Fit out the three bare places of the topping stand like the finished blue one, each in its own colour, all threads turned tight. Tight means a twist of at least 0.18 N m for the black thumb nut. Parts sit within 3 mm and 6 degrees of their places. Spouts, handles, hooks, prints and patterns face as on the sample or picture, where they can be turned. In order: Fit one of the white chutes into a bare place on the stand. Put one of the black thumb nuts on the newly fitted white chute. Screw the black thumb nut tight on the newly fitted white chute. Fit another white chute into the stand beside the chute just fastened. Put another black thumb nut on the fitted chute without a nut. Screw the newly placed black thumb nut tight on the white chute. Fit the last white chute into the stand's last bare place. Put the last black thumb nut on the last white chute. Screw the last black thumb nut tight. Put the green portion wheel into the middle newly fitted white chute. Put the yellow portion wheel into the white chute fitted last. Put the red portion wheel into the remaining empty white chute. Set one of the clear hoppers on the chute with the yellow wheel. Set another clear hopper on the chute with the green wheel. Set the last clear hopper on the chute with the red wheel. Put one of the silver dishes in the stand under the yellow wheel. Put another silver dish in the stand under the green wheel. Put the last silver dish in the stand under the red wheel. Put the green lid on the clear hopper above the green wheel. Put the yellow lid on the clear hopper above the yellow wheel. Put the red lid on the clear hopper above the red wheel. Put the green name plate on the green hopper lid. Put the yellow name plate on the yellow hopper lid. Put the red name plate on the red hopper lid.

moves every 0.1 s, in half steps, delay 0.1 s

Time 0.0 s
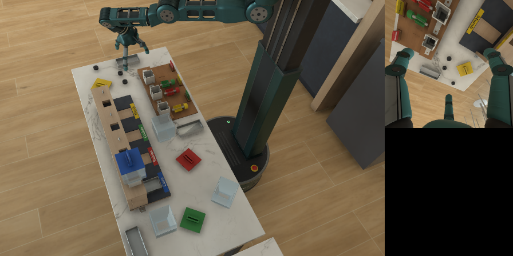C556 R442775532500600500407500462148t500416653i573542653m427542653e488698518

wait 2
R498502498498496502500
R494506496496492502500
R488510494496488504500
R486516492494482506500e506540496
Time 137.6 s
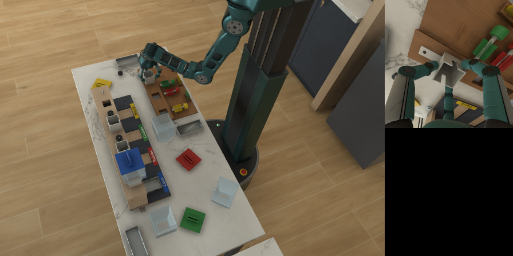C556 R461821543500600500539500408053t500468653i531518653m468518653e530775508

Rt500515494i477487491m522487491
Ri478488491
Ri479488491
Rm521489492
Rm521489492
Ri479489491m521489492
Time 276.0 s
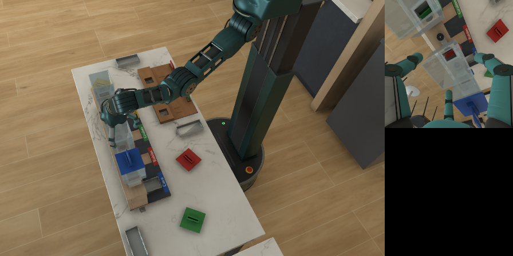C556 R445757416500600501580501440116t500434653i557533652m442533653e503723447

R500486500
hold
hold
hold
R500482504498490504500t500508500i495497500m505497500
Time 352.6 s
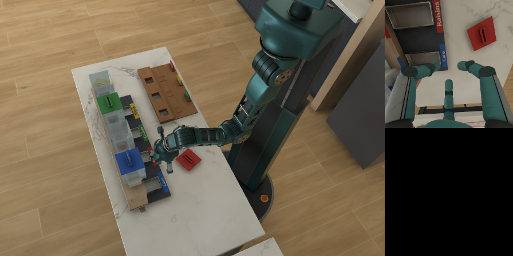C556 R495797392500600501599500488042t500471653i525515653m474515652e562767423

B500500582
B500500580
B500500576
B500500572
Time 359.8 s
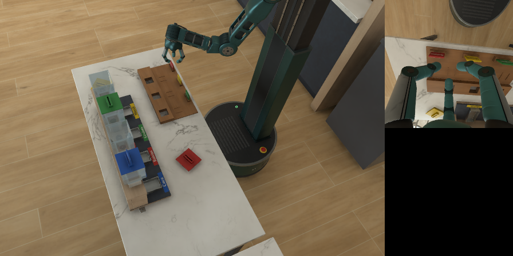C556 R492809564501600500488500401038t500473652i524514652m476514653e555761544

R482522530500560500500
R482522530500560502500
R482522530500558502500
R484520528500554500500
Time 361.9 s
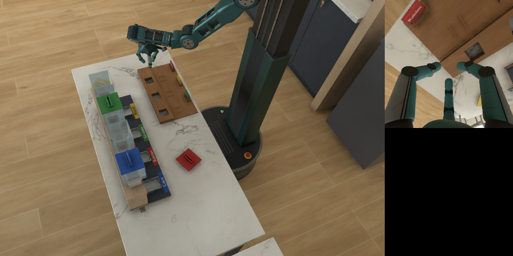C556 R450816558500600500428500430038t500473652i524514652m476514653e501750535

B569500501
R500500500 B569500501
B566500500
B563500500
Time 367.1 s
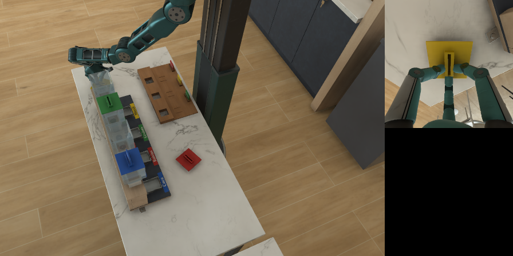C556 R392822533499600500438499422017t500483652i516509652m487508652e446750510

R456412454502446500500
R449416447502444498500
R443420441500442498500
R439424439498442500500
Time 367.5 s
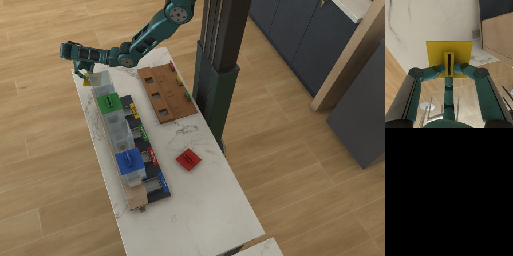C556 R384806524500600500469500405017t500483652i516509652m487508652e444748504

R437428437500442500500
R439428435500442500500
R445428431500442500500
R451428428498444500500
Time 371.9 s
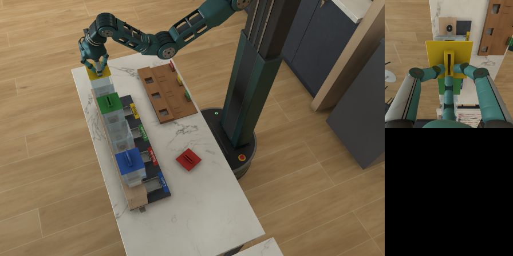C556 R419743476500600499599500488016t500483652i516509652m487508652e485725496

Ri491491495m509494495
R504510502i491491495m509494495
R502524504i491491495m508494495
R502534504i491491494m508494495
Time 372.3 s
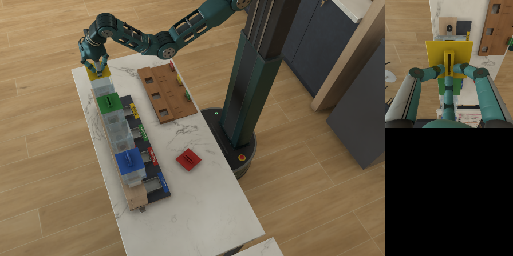C556 R419745476500600499599500488016t500483652i516509652m487508652e486726496

R502532502i491491494m508494495
R502524502i491491494m508494495
R502518502i491491494m508494495
R500510500i491491495m508494496
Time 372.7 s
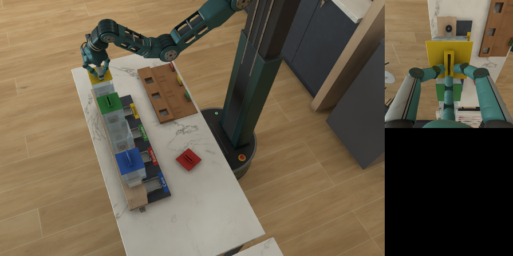C556 R420750476500600499599500488016t500483652i515509652m487508652e488730497

Ri491491495m508494496
Ri491491495m508494496
Ri491491495m508494496
Ri491491495m508494496
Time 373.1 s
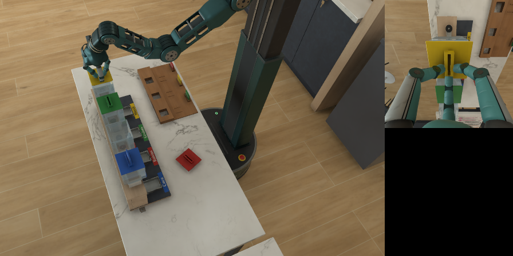C556 R419751476500600499599500488017t500483652i516509652m487508652e488730497

R500506500i491491494m508494495
R500512500i491491494m508494495
R500514500500498500500i491491494m508494495
R498508500t500509496i491491495m508494496
Ri491491495m508494496
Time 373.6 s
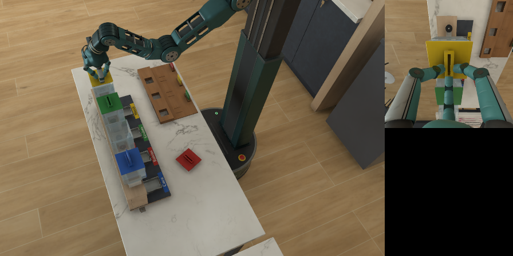C556 R419754476500600499599500489016t500483652i515509652m487508652e488731497

Ri491491495m508494496
Ri491491494m508494496
Ri491491494m508494496
Ri491491494m508494496
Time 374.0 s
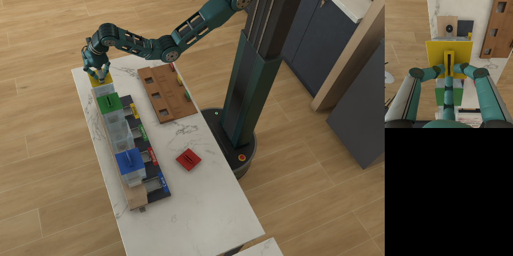C556 R419754476500600499599500489017t500483652i515509652m487508652e488731497

R502502500502500500500i491491495m508494496
R502504500i491491495m508494496
R502506500502500500500i491491495m508494496
R502508500i491491495m508494496
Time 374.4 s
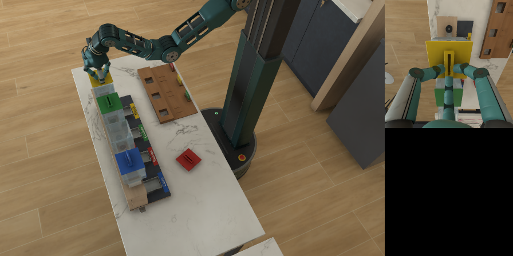C556 R419754476500600500599500489017t500483652i516509652m487508652e489731497

R500512500i491491494m508494496
R500512498i491491494m508494496
R500508500i491491494m508494496
Ri491491495m508494496
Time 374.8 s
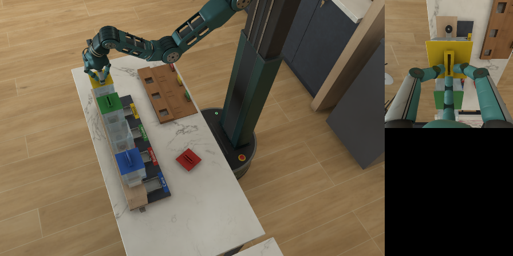C556 R420757476500600501599500489017t500483652i515509652m487508652e489732497

Ri491491495m507494496
Ri491491495m507494496
Rt500508497i493492496m506495497
Rt500503499i497497499m502498499
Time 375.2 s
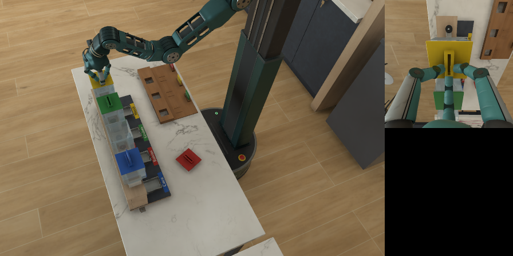C556 R420757476500600500599501489017t500483652i516509652m487508652e489732497

Rt500499500i501500500m499500500
Rt500499500m499501500
Rt500498500i501501500m498501500
Rt500498500i502501500m498501500
Rt500495500i505503500m494503500
Rt500491500i508504500m490506500
Rt500491500m490506500
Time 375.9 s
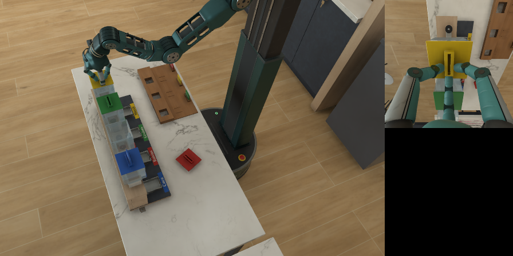C556 R420757476500600501599501489029t500477652i521512652m481511652e489732497

Rt500493500i504502500m491505500
Rt500497500
Rt500501500i499499500m499500500
Rt500506498i495497498m507496498
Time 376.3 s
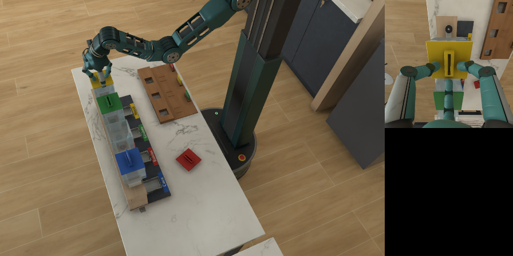C556 R420757476500600501599501489042t500471652i524514652m473515652e489732497

Rt500509498i490494497m512493497
Rt500509497i490494496m512493496
R500498498t500505498
R500482498t500500499i499500500m501499500
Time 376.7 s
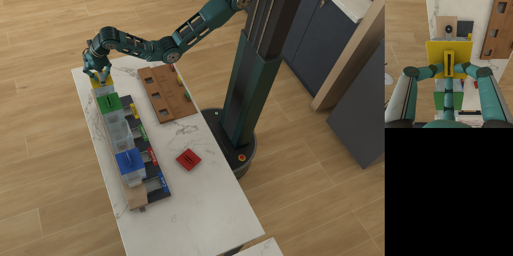C556 R420757476500600501599500489020t500480650i515509649m485509649e489732497

R500462498500498500500t500494502i506503502m494504503
R506448496500494500500t500491503i510506503m489506504
R518448492500492500500t500491503i510506503m490506503
R536466482500488500500
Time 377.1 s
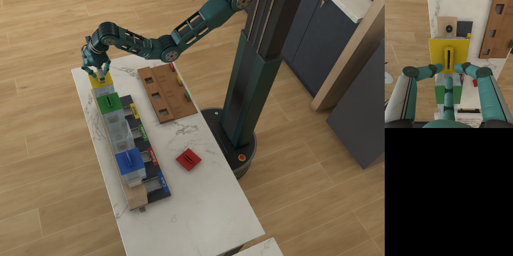C556 R420749476500600501600501491034t500473652i521512651m478512652e488729496

R552488473500486498500
R572508463500484498500
R586520455500482500500
R592530453500480500500
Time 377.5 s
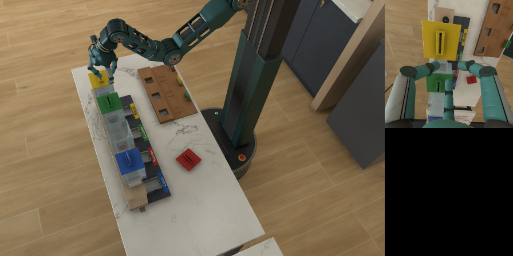C556 R433747469499600500600501502043t500470653i526515653m474515652e495736492

R590538455500480498500
R586546457500480498500
R584554457500480498500
R580560459500480498500
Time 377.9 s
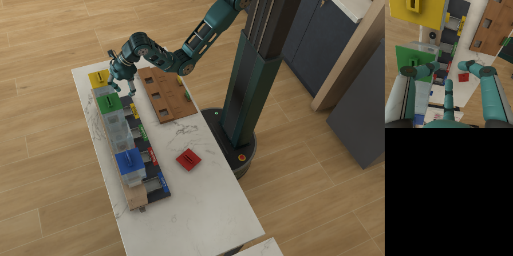C556 R452756459499600500599501517044t500470653i526515653m474515652e508746490

R580564459500480498500
R578566459500480498500
R574568461500480500500
R572568463500480500500
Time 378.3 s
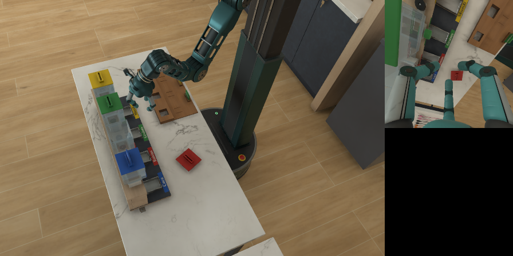C556 R471771450500600501594500533044t500470653i526515653m474515652e522755493

R574570463500480498500
R572572463500480498500
R572572463498480500500
R572572463498480500500
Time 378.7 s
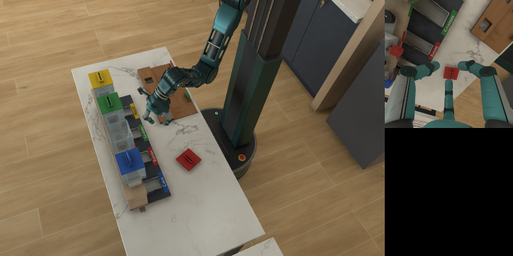C556 R487786442500600501588500547044t500470653i526515653m474515652e534761497

R572572465500480500500
R572572465500480500500
R572572463498480498500
R570572463498482498500
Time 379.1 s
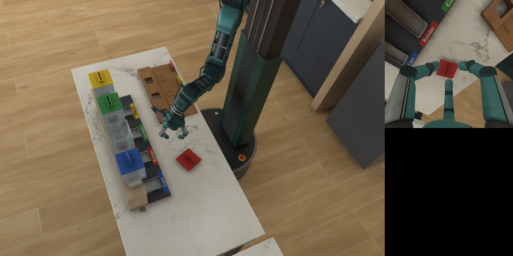C556 R502802434500600501580499560044t500470653i526515653m474515652e542764501

R568570465498482500500
R558564471498482500500
R546558478498486498500
R528548486500490498500
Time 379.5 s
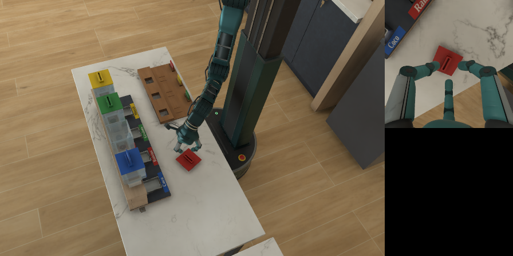C556 R515816427500600501572500569044t500470653i526515653m474515652e546765502

R512538494500494500500
R502520498
hold
hold
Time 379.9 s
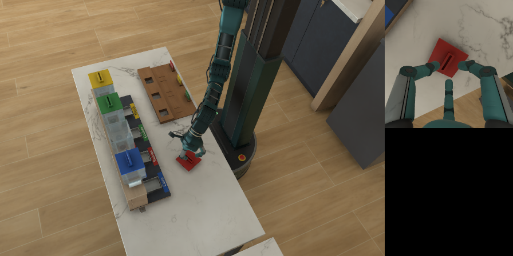C556 R517821426500600501570499571044t500470653i526515653m474515652e547765502

hold
hold
R498516500
R498530500498500500500
R498534502
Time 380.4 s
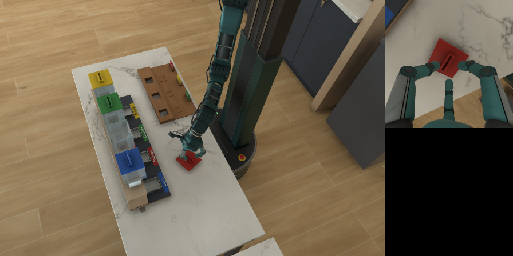C556 R516824426500600500570500571044t500470653i526515653m474515652e546765503

R498530502
R500524500
R500518498
R500510500
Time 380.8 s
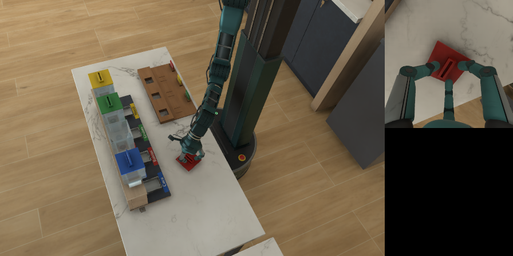C556 R516829427500600500570500571044t500470653i526515653m474515652e546765502

hold
hold
hold
Rt500504500i498499500m502499500
Rt500506500i496497500m504498500
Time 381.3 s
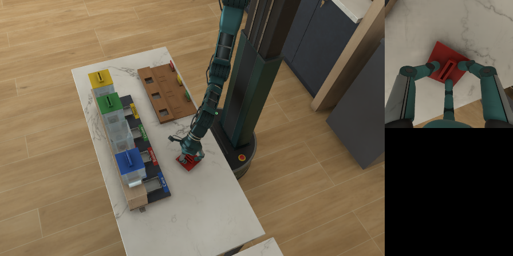C556 R516830427500600500570500571044t500470653i526515652m474515652e546765503

Rt500506500
Rt500506500i496497500m504497500
Rt500506500i496497500m504497500
Rt500506500i496497500m504498500
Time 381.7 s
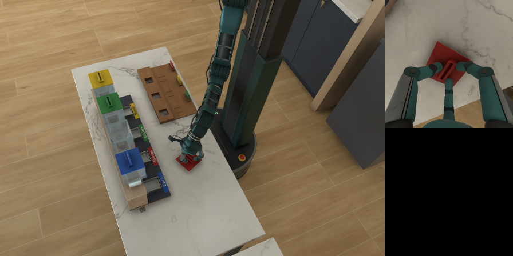C556 R516830427500600500570500571030t500478653i521512653m479512653e546765503

Rt500506500i495497500m504497500
Rt500500499i495497500m501500500
Rt500500499i494497499
Ri493496499
hold
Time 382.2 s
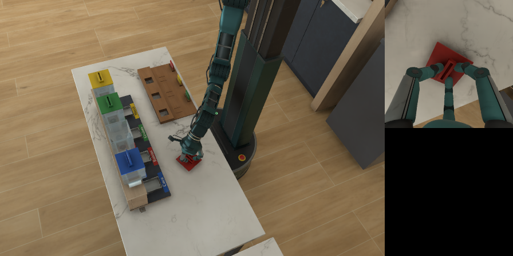C556 R516830427500600500570500571026t500478653i517510654m480511653e546765503

Rt500503499i497498499m503498499
Rt500507497i494496496m507496497
Rt500510496i490494494m511494495
Rt500511495i488493493m510494495
Ri490494495m508495496
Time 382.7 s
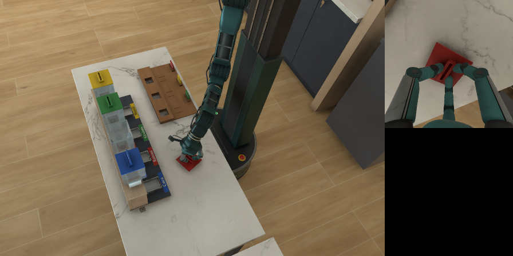C556 R516830427500600500570500571021t500479653i515509652m484509651e546765503

Rt500510496i490494495
Ri491494495m506496497
hold
R500496500
R498480500i491493496m506495497
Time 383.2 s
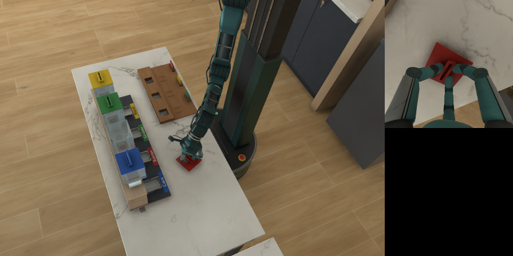C556 R516830427500600500570500571021t500479653i515508652m485509651e546765503

R494460498500502500500i492493496m506495497
R478434496500506500500i492493496m506495497
R462416496500508500500i493493496m505495498
R452406494500510500500i493493496m505495498
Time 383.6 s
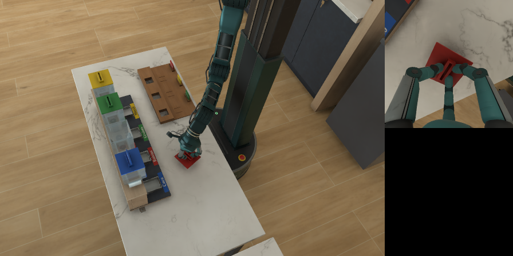C556 R512817426500600499573500568020t500479653i514508652m485509651e545764501

R446404491500510500500i493493495m505495497
R442406491502510502500i493493496m505495497
R440408491502510502500i493492496m505495497
R440406491500510500500t500511495i494492496m504495497
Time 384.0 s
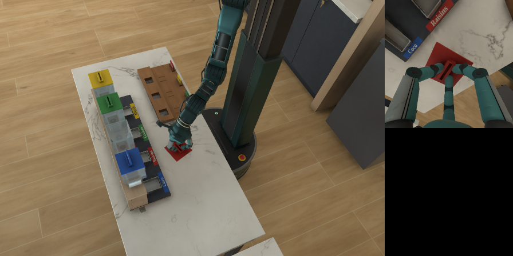C556 R500797424499600500578501563020t500479653i514508652m485509651e539760493

R442406493500510500500i494492496m504494497
R442406493500510500500i494492496m504494497
R442408491500510502500i494492496m504494497
R440408491500510502500i494492496m504494497
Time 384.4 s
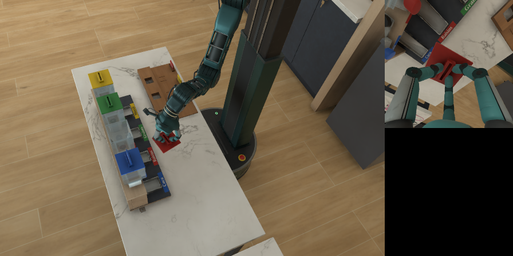C556 R486775423499600499583501556020t500479653i514508652m485509651e530753483

R440408493500510500500i494492496m503494497
R440406493502510500500i494492496m503494498
R440408491502510502500i495492496m503494498
R436410491500510502500i495491496m503494498
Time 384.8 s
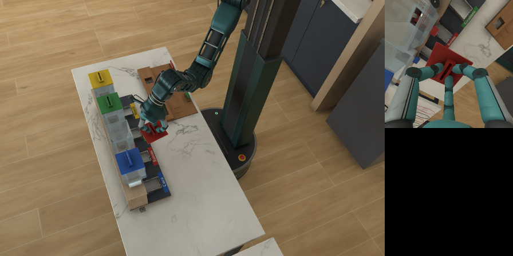C556 R474757421499600500586501550020t500479653i514508652m485509651e519741473

R432416491498510500500i495491496m503494498
R424430491498510500500i495491496m503494498
R418448489500510502500i495491496m503494498
R422468489500508502500i495491496m503494498
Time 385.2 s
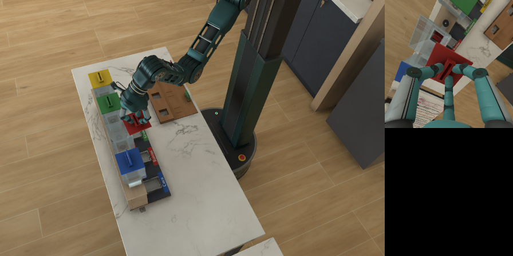C556 R459742419498600500590501544020t500479653i514508652m485509651e507726468

R434486491500506502500i495491496m502494498
R452512494498504502500t500512495i495491496m502494498
R466534496498504502500i495491496m502493498
R480542498500504502500i495492497m502493498
